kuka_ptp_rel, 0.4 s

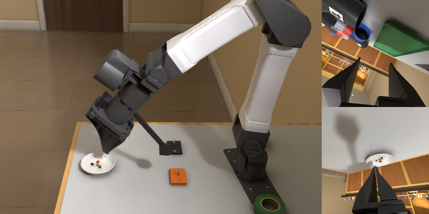R joints -11 -7 134 16 97 8, 383 -382 866, 56 -25 -79, 38 92 -2, 5. L joints -29 -42 143 35 55 -12, 292 327 947, 78 -22 -59, 8 96 -26, 75. Camera 420 351 1413, -18 -84 -51, -98 19 4

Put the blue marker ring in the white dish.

R: PTP_REL {A1 -0.31, A2 0.81, A3 0.62, A4 -1.63, A5 -0.61, A6 -0.65}
R: GRIP(0.0)
